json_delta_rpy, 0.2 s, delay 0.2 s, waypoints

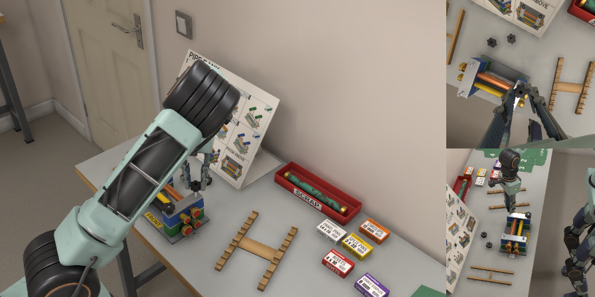R 485 147 144, 0 1 -100, 56 -83 -1, 29. Base. Camera -139 -493 974, 59 51 -63, 66 -75 0

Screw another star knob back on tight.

{"arm": {"position": {"x": 0.1, "y": -0.2, "z": -17.4}, "grip": 0.00}, "base": {"forward": 0.0, "left": -0.4, "turn_left": 0.0}}
